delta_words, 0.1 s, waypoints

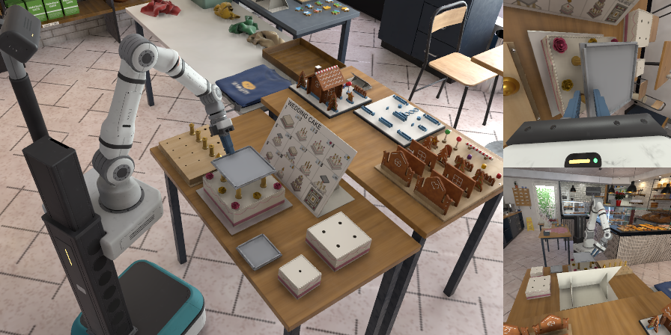R -76 1144 1404, 33 81 -49, 44 -59 -67, 24. Base. Camera 1330, 0 66 75, 100 -1 0

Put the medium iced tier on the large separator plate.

R left 4 up 25 away 8 ccw 1
